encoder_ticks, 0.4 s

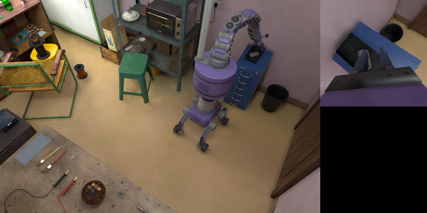R joints -13 23 16 20 -108 8 -60, 710 -140 153, 47 -38 -80, -62 -78 0, 35. Torso joints 72. Base. Camera -1368 -564 1653, 46 39 -80, 64 -77 -1
1897,2310,2232,2270,820,2134,1360,35,72,0,0,2048

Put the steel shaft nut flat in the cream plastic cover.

1969,2254,2230,2303,842,2158,1291,35,72,0,0,2048
